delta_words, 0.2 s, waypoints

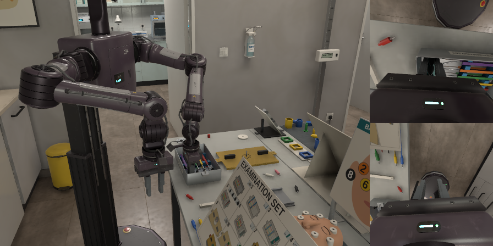R -111 552 796, -4 100 -1, -89 -4 -45, 30. L 7 679 1083, -2 100 0, -22 0 98, 17. Base. Camera 709, -1 38 93, 100 3 0

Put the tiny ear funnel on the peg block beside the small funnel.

R right 0 tipaway 0 L near 1 tipright 1 open 5 B500500500
